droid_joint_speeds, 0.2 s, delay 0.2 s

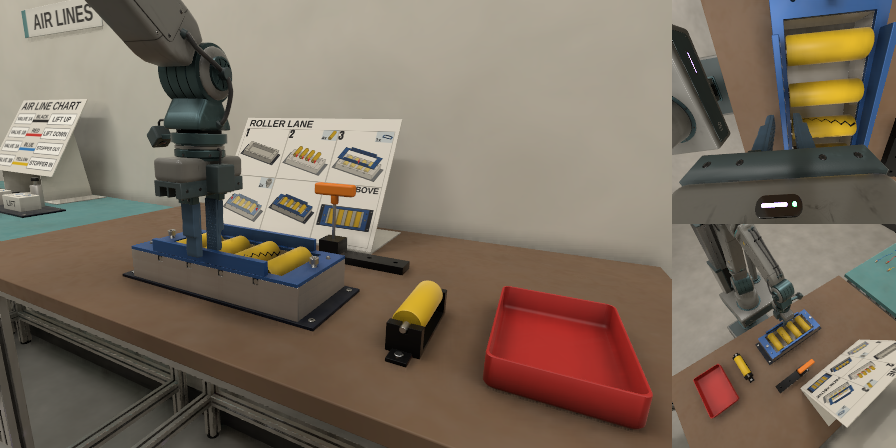R joints 15 0 18 125 1 55 -84, 403 17 80, 0 1 -100, 100 -7 -1, 26. Torso joints 393. Base. Camera -3 -352 239, 90 38 -24, 39 -92 2

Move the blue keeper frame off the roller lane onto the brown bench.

[0.00, 0.00, 0.00, 0.00, 0.00, 0.00, 0.00, 0.77, 0.000, 0.000, 0.000, 0.00]
